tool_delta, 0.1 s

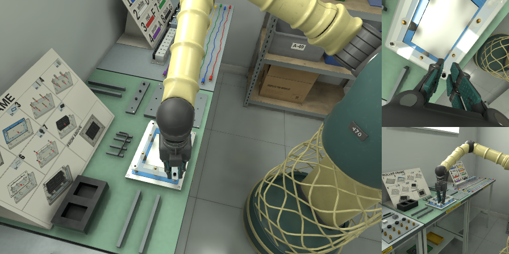R -6 641 360, 1 100 0, 100 -1 7, 18. Base. Camera 1568, 5 77 63, 100 -6 0

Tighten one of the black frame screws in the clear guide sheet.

R499495500500500452500 B500500500
